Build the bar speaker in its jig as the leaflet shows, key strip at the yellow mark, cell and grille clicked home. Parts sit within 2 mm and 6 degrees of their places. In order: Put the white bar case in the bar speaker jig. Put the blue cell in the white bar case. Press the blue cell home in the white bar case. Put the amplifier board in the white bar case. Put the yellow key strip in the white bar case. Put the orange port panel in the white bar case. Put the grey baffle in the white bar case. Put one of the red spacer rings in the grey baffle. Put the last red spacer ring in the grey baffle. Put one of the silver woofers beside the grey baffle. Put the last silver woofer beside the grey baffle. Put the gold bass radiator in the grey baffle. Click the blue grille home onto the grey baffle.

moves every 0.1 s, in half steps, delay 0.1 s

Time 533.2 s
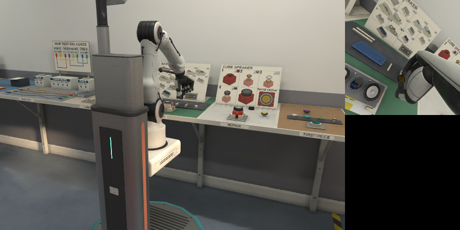C517 R514608694502600504540496591012t525541655i525586657m509563593r486559583l469558575e475504571

R379500477498498504500r500501497l500501498
R388502477m500501498r500502498
R415502483
R445502490
R475502496
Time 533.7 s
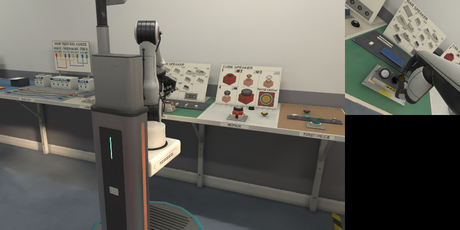C517 R487607689502600504540495591013t524541655i525586657m509564589r486561580l469560573e474504560

hold
hold
Rt500503499i500497499m500499501l501499500
Rm500499503r500499502l501499502
R500504500m500499505r500499504l501498503
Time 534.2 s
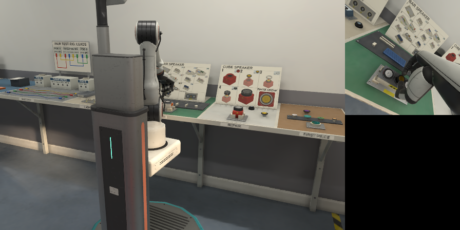C517 R485608689501600503540497592013t524541655i525586657m509564590r486561580l469559573e474504560

R499508501t500502499m500499505r500499504l501498504
R499516501r500499503
R500520503
R501516501
R501510499500500500500
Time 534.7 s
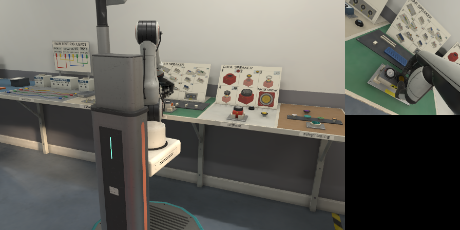C517 R485611690501600503540497592012t524541655i525586657m509562595r486559585l469557577e474504562

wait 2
Ri500498499m500500501r500500501
Rt500501500i500499500r500500501
Rt500499500i500501500m500500499r500500499
Rt500498500m500500499r500500499
Rt500497500i500503500
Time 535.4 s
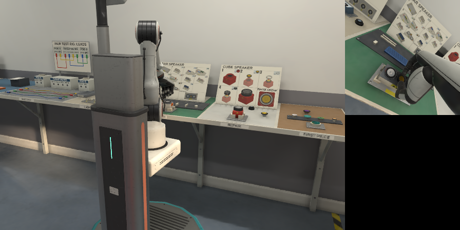C517 R485612690501600503540497592013t524540655i525586657m509562595r486559585l470557577e474504563

Rt500496500
Rt500494500i499509500m500500502r500500501l500500501
Rt498488504i498516500m500500506r500498504l500499503
Rt499493502m500500508r500499507l501499506
Rt500499499i499506500m500500507r500499506
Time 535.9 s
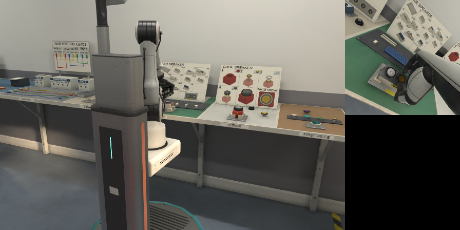C517 R485612690501600503540497592029t523530657i524599657m509562599r486558587l469556579e474504563

hold
R501494504i500498500m499500502r500500502l500500502
R501486513
R504482537m500500501
R505482563500502500500r500500501
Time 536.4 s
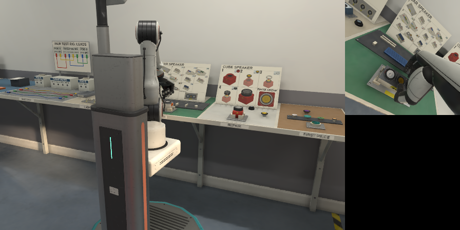C517 R485611691501600503540497592028t524532654i523601656m509562605r486557593l470556584e474504564

R507492588
R506500602500502500500
R507510601501504499500
R507516588
R505518563
